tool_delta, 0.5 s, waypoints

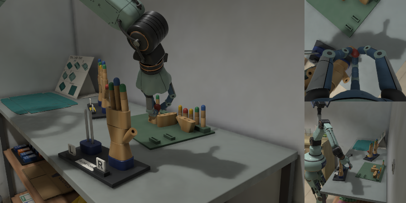R 8 195 774, 7 83 55, 64 39 -66, 16, tips 0 -16 145, 14 7 145, -14 8 145. Base. Camera 372, -1 22 97, 100 3 0

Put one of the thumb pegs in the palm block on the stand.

R430556432517495511498t500524486i471484478m530481475 B500500500
